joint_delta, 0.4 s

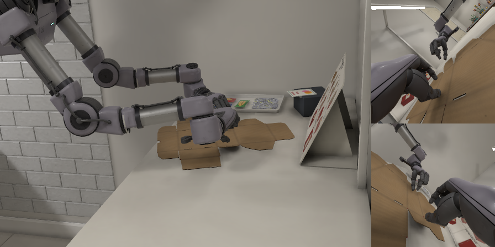R joints 24 8 72 81 -71 -91, 599 -119 58, 38 53 -76, 16 77 62, 13, tips 15 26 125, 22 66 125, 5 44 74, -11 40 66, -27 38 60. L joints 25 0 65 77 -66 -97, 599 46 29, 38 -55 -74, -16 75 -64, 13, tips 15 -27 125, 22 -66 126, 5 -43 74, -11 -40 66, -27 -38 60. Torso joints 477. Base. Camera 454 -1482 588, 1 94 -34, 100 -4 -8

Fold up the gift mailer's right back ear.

R519518415533498432501t500500500i500500500m500500501r500500499l500499500 L499500493502501494513t500513502i500500500m500500500r500500500l500500500 B500500500
